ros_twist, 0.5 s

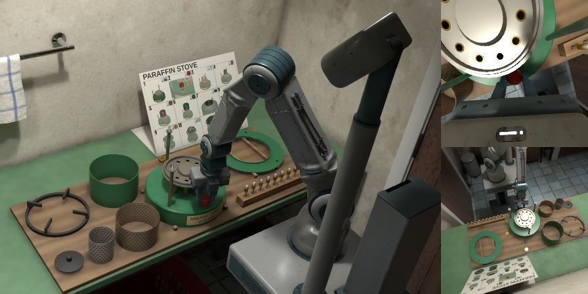R 403 128 109, 13 -5 -99, -31 -95 1, 33. Base. Camera -630 977 1253, 62 -53 -58, -58 -81 12

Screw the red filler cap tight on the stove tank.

twist: {linear: {x: 0.001, y: 0.002, z: -0.001}, angular: {x: 0.00, y: 0.00, z: -0.47}}
gripper: {position: 0.048}
cmd_vel: {linear: {x: 0.000, y: 0.000}, angular: {z: 0.000}}
